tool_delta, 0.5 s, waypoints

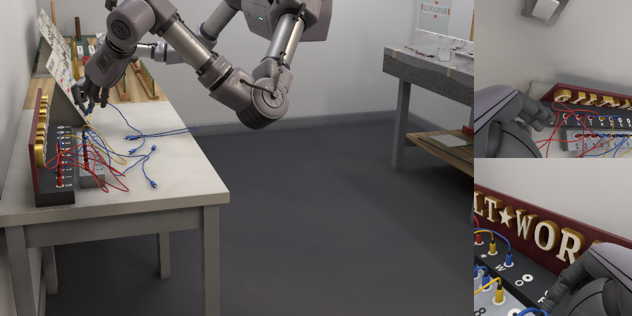R -508 532 1974, 16 89 -43, -80 -14 -58, 0, tips 11 37 124, 21 59 125, 5 45 66, -12 42 58, -28 39 53. L -283 280 1350, 10 46 88, 81 -55 20, 96, tips 15 12 123, 26 -105 124, 5 -106 125, -16 -106 122, -40 -102 103. Base. Camera 648, 0 34 94, 100 0 0

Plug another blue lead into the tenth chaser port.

R497522537510526544500t502505498i499494498m500500499r500500499l500500500 L500500500m500500500 B500500500
